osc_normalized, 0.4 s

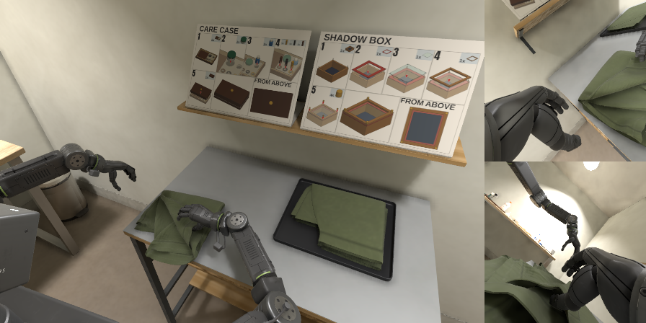R 545 24 54, 5 73 -69, 5 68 73, 42, tips 13 12 104, 18 67 105, 3 67 105, -11 67 102, -23 69 92. L 596 279 131, -1 -15 -99, -94 35 -5, 48, tips 12 -9 104, 18 -69 105, 3 -70 105, -10 -70 102, -23 -72 92. Base. Camera 17 -374 782, 75 26 -60, 30 -95 -3

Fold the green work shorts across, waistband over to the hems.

[0.061, 0.019, 0.004, 0.000, 0.000, 0.000, -0.05, 0.000, 0.000, 0.000, 0.000, 0.000, 0.000, 0.000, 0.000, 0.000, 0.000, 0.000, 0.000, 0.000, 0.000, 0.000, 0.000, 0.000, 0.000, 0.000, 0.000, 0.000, -0.19, 0.000, 0.000, 0.000, 0.000, 0.000, 0.000, 0.000, 0.000, 0.000, 0.000, 0.000, 0.000, 0.000, 0.000, 0.000, 0.000, 0.000, 0.000]
